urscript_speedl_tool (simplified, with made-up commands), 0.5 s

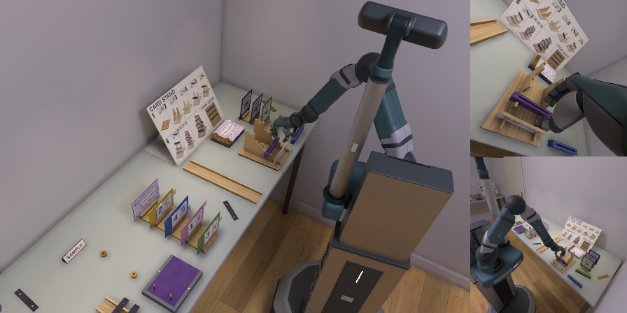R 280 1147 1334, 6 99 9, -75 -1 66, 34, tips 16 23 124, 21 72 125, 4 73 125. Base. Camera 1279, 5 69 72, 100 -7 0

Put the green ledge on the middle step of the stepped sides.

speedl(in_tool([0.000, 0.000, 0.000, 0.00, 0.00, 0.00]), a=5)
rq_move(174)
set_thumb([0.000, -0.007, 0.002])
set_index([0.000, 0.002, 0.002])
set_middle([0.000, -0.002, 0.001])
set_base([0.227, 0.000, 0.004])
